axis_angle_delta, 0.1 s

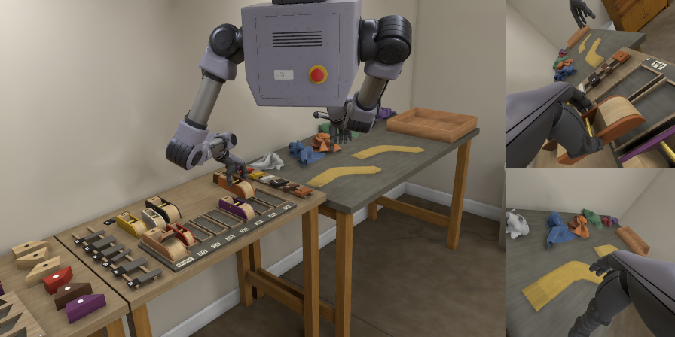R 627 -9 1017, -6 4 -100, 99 -11 -6, 96, tips 15 -12 123, 26 105 124, 5 106 125, -16 106 122, -40 102 103. L 348 355 947, 4 7 -100, -88 47 0, 47, tips 13 -16 124, 23 -78 125, 5 -78 125, -12 -42 57, -27 -39 53. Base. Camera -1220 -233 1698, 88 29 -39, 28 -96 -6

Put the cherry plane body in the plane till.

right position: 0.0 0.0 0.0; rotation: -0.14 -0.99 -0.09 0.1
left position: -2.6 -4.5 -0.2; rotation: 0.43 -0.14 -0.89 1.0; gripper: 3.3; thumb: 0.9 -5.4 -2.5; index: -0.2 3.0 -0.9; middle: 0.0 2.9 -1.1; ring: 0.0 -0.1 -0.1; little: 0.0 0.0 -0.1
base: 0.0 0.0 0.0
